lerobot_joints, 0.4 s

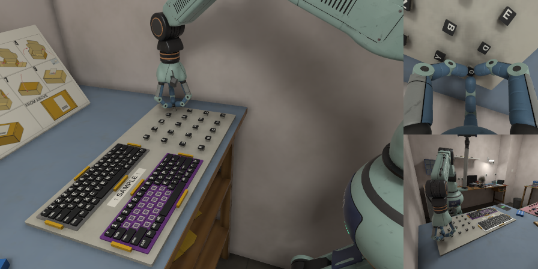R joints 23 52 64 4 55 -25, 570 -251 29, 1 0 -100, 100 0 1, 13, tips 0 -14 132, 13 7 133, -13 7 133. Torso joints 249. Base. Camera 180 513 435, 31 -80 -52, -94 -35 -2
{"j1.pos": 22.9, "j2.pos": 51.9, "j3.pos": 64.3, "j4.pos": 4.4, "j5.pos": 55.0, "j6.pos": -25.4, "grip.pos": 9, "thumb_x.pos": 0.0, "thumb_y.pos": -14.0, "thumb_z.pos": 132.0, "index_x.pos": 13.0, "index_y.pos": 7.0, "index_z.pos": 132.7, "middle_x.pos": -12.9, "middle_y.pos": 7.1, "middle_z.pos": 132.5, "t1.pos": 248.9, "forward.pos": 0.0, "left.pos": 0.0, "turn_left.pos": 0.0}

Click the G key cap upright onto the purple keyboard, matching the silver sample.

{"j1.pos": 16.3, "j2.pos": 43.1, "j3.pos": 81.9, "j4.pos": 3.8, "j5.pos": 46.0, "j6.pos": -19.2, "grip.pos": 0, "thumb_x.pos": 0.0, "thumb_y.pos": -10.8, "thumb_z.pos": 130.2, "index_x.pos": 6.1, "index_y.pos": 4.0, "index_z.pos": 128.6, "middle_x.pos": -7.4, "middle_y.pos": 4.3, "middle_z.pos": 129.0, "t1.pos": 248.9, "forward.pos": 0.0, "left.pos": 0.0, "turn_left.pos": 0.0}
